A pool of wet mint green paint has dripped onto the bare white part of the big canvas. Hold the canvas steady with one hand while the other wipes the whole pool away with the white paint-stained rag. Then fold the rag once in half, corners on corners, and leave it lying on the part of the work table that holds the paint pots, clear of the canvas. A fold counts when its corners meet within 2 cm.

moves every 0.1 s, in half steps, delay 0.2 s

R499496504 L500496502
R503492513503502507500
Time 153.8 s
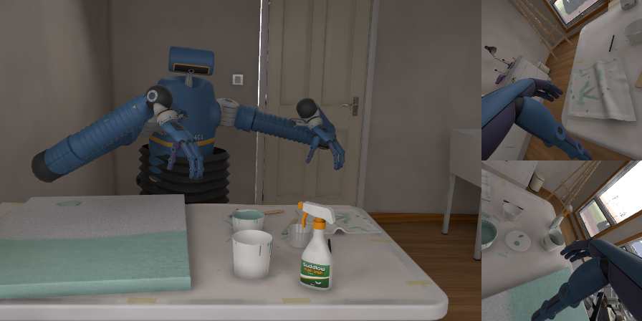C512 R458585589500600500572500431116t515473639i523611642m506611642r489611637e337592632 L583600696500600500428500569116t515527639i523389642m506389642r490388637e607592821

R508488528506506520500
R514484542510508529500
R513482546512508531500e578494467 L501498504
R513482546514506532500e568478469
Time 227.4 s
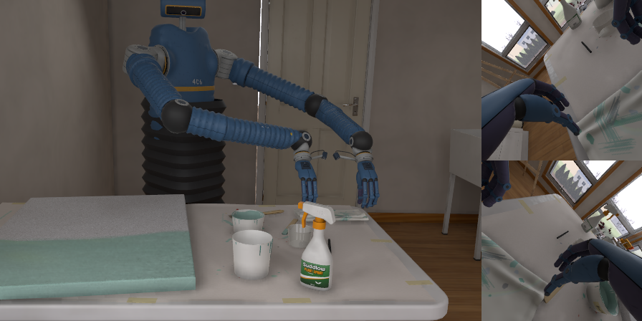C512 R564626655500600500509500400041t515513644i523570642m506570642r489570638e445548642 L616626660500600500491500600042t515487644i523430642m506430642r490430638e590549800

R471440580t500495500i500505500m500505500r500505500 L510438586t500505499i500495500m500495500r500495500e526474581
R470442582t500499500i500502500m500502500r500501500 L509440584t500502500i500498500m500499500r500498500e522476580
R471440580t500496499i500505500m500504500r500504500 L509438584t500505499i500496500m500496500r500496500e518474577
R472444576t500494499i500506500m500506500r500506500 L506444577t500507499i500494500m500493500r500494500e513476572
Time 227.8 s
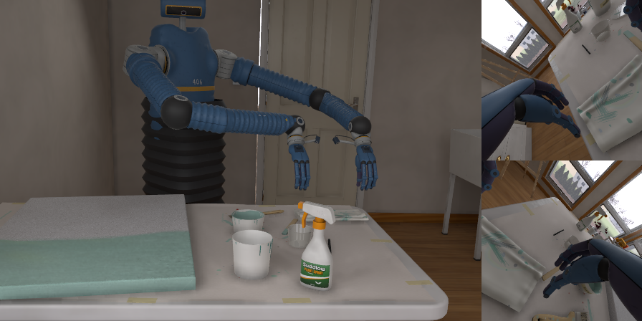C512 R559613671501600500509499400049t515509644i523573642m506573642r489574638e445545640 L618613676500600500491500600049t515491644i523426642m506426642r489425638e597543817

R482462547t500491499i500509500m500509500r500509500 L504462550t500509499i500492500m500491500r500492500
R492484517t500493499 L498484518i500494500
R496498499
hold
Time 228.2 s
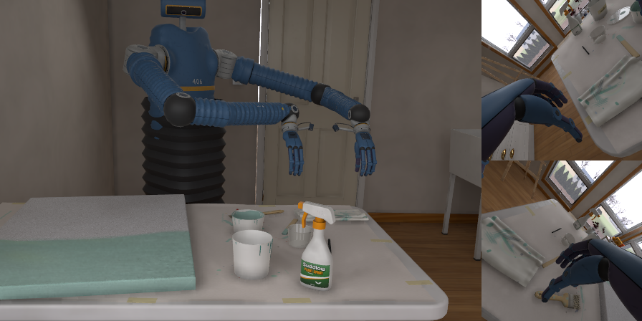C512 R555604683501600499509499400064t515502643i523581643m506581642r489582638e447543641 L620604689500600499491501600065t515499643i523419642m506418642r489418638e601538833

hold
hold
L498494502
R496496501 L496494499
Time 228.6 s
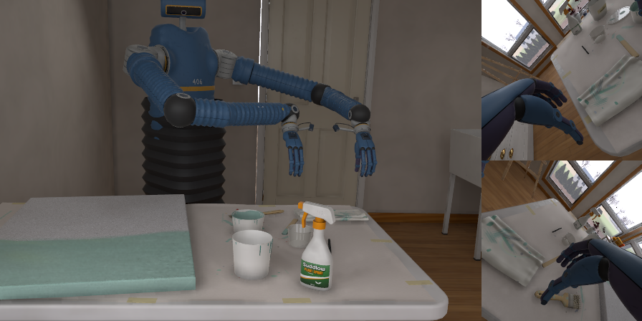C512 R555604683500600500509500400068t515500643i523583642m506583642r489583638e447543641 L620604689500600500490500600069t515501643i523417642m506417642r489417638e601538833

L495494497
R496496499
R496496499 L496496499
hold
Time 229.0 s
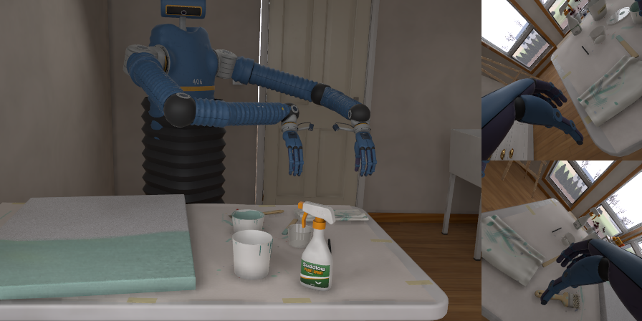C512 R554604683500600500509500400068t515500643i523583642m506583642r489583638e447543641 L620604689500600500491500600069t515501643i523417642m506417642r489417638e601537833

hold
hold
hold
hold
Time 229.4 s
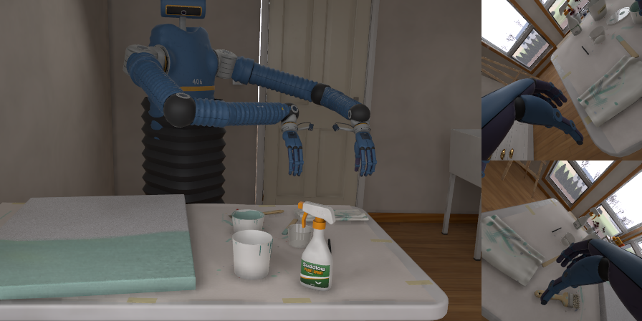C512 R554604683500600500509500400068t515500643i523583642m506583642r489583638e447543641 L619604689500600500491500600069t515501643i523417642m506417642r489417638e601537833

hold
hold
hold
hold
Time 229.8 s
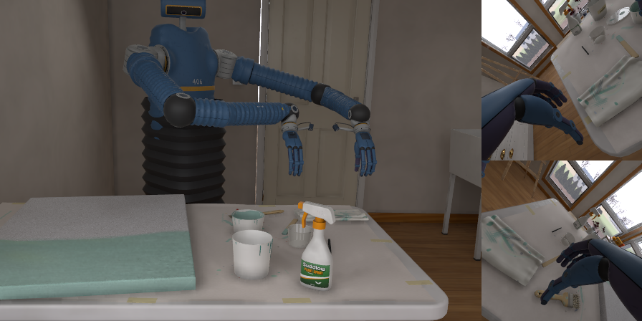C512 R554604683500600500509500400068t515500643i523583642m506583642r489583638e447543641 L620604689500600500491500600069t515501643i523417642m506417642r489417638e601537833

hold
hold
hold
hold
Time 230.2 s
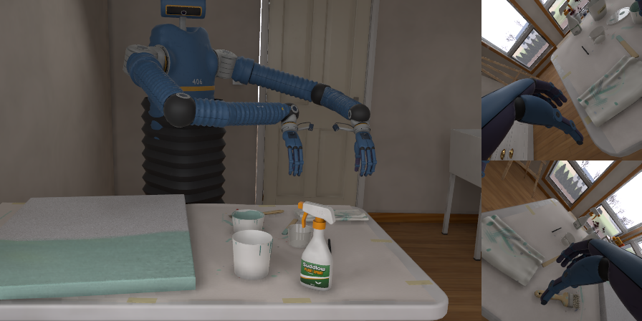C512 R554604683500600500509500400068t515500643i523583642m506583642r489583638e447543641 L620604689500600500491500600069t515501643i523417642m506417642r489417638e601537833

hold
hold
hold
hold
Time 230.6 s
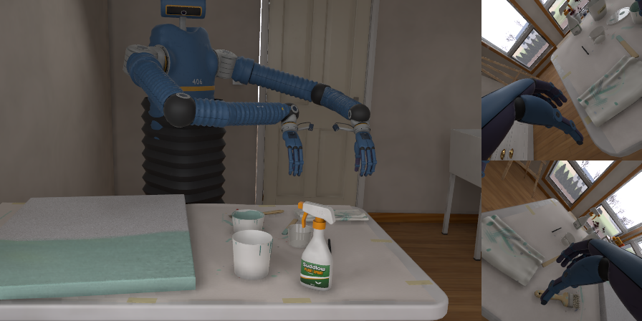C512 R554604683500600500509500400068t515500643i523583642m506583642r489583638e447543641 L620604689500600500491500600069t515501643i523417642m506417642r489417638e601537833

done
